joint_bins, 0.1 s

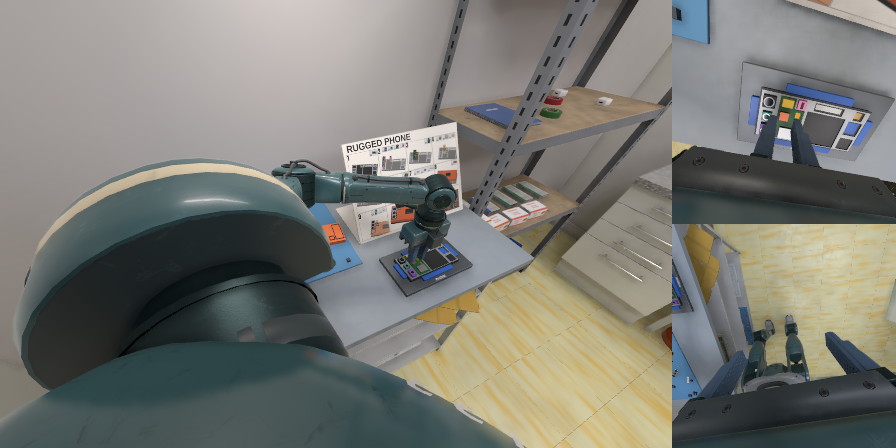R joints 121 41 -89 120 -59 97 -100, 328 -130 370, 0 0 -100, 0 -100 0, 110. L joints 51 52 -61 90 68 -87 116, 478 313 55, 0 -1 -100, 99 -13 0, 21. Torso joints 480. Base. Head 58 43. Camera 73 70 563, 39 62 -68, 85 -53 0

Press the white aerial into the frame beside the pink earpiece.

128 128 128 128 128 128 128 255 127 136 127 137 132 129 128 129 127 128 128 128 128 128
